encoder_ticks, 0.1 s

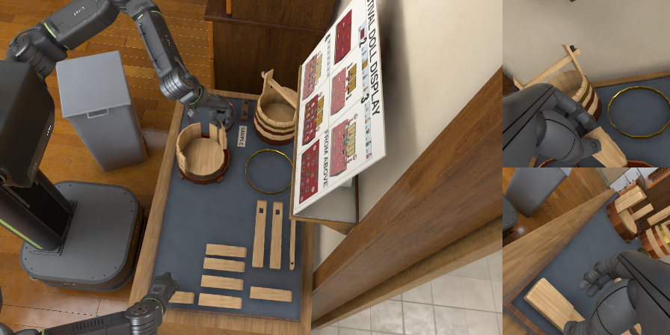R joints 79 69 -95 89 124 -60 -88, 492 -317 59, 16 0 -99, -3 100 0, 38, tips 13 14 105, 20 64 106, 5 65 105, -8 34 55, -18 33 50. L joints 118 37 -120 105 66 -65 111, 594 146 208, 15 -23 -96, -86 -52 -1, 2, tips 12 -31 105, 21 -45 106, 5 -46 106, -8 -35 47, -18 -35 43. Torso joints 619. Base. Camera 669 -495 1183, 2 46 -89, 99 8 6
2951,2835,973,3066,3454,1371,1041,38,13,14,105,20,64,106,5,65,105,-8,34,55,-18,33,50,3391,2471,684,3242,2802,1313,3316,2,12,-31,105,21,-45,106,5,-46,106,-8,-35,47,-18,-35,43,619,0,0,2048

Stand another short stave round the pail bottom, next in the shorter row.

2950,2836,972,3069,3453,1373,1040,38,13,14,105,20,64,106,5,64,105,-9,34,54,-17,33,50,3361,2412,668,3170,2828,1223,3402,0,14,-44,101,18,-39,103,4,-39,102,-8,-35,47,-18,-34,44,620,0,0,2048
